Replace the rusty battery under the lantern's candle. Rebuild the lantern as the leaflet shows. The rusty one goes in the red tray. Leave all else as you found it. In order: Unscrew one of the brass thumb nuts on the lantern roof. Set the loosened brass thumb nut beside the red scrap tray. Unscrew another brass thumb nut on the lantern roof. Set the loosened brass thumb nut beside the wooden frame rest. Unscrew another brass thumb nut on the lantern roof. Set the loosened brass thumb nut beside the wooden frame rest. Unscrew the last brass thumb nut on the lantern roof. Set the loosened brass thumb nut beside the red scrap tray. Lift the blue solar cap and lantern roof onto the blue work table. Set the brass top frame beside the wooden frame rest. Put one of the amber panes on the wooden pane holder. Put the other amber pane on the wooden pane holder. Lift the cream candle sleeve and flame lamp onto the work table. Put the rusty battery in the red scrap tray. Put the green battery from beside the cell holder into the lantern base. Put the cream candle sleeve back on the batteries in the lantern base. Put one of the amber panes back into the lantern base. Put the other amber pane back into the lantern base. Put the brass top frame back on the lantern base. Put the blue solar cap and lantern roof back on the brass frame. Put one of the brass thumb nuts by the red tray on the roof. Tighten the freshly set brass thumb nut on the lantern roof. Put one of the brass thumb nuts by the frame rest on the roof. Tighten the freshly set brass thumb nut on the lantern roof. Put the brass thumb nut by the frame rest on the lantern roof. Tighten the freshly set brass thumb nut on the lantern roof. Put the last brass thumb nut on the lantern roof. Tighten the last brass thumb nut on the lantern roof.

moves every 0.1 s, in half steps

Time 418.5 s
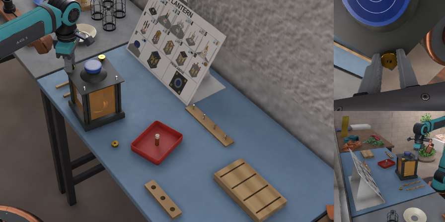C545 R429777576500600500483500401022

R500498498500576500500
R500498498500616500500
R499498498500634500500
R499498498500640500500
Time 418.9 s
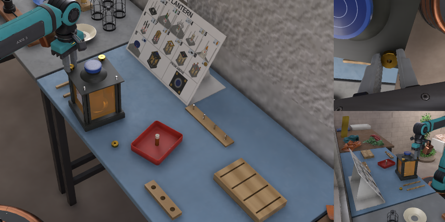C545 R429777576500600500436500423022

R499498498500642500500
R498498499500642500500
R498498499500642500500
R499498498500642500500
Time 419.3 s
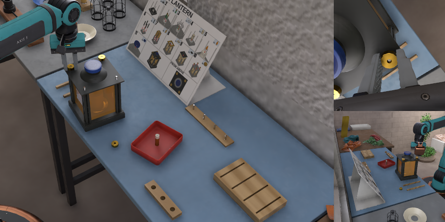C545 R428777576500600500400500494022

R498498498502642500500
R500498498502642500500
R499498498500640500500
R499498498500640500500
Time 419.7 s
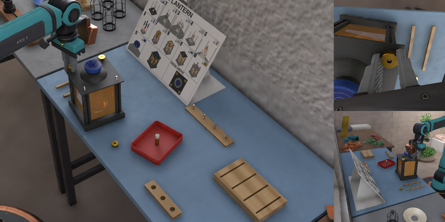C545 R428777576500600500421500561022

R499498499500640500500
R498498499500642500500
R499498497500642500500
R500498498500642500500
